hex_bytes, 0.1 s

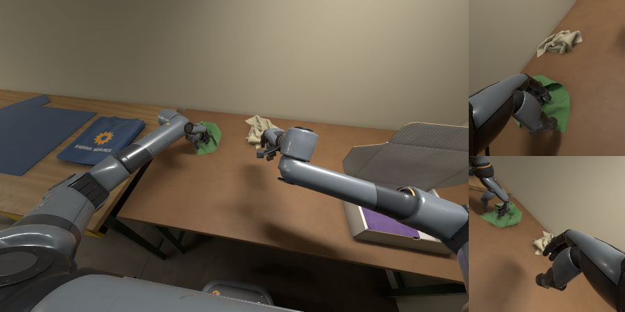R 121 458 425, -3 98 18, -11 -18 98, 40, tips 17 18 124, 26 75 125, 6 75 125, -15 75 121. L -159 582 588, 1 100 -1, -63 0 -78, 37, tips 17 -20 124, 26 -74 125, 6 -74 124, -15 -74 121. Base. Head 9 49. Camera 625, 0 75 66, 100 0 0

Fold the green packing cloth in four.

80080080080080080093D8008008008008008008008008008008008007FD7FD8458008008009CF800800800800800800800800800800800800800800800800800
